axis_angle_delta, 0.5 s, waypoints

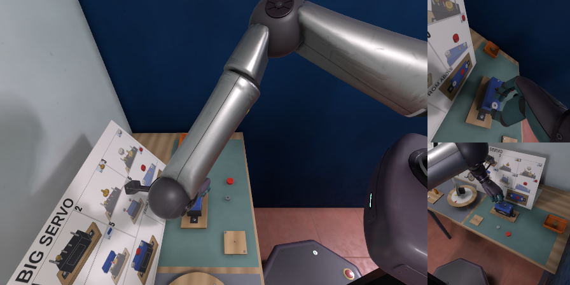R 504 192 102, 0 0 -100, 45 -89 0, 23, tips 15 27 124, 23 65 126, 6 66 125, -10 41 66, -21 39 60. Base. Camera 257 384 616, 46 -57 -69, -79 -61 -3

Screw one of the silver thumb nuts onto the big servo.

position: -0.1 0.0 0.0; rotation: 0.00 0.00 1.00 72.4; thumb: 0.0 0.0 0.0; index: 0.0 0.0 -0.1; middle: 0.0 0.0 0.0; little: 0.1 0.0 -0.1
base: 0.0 0.0 0.0
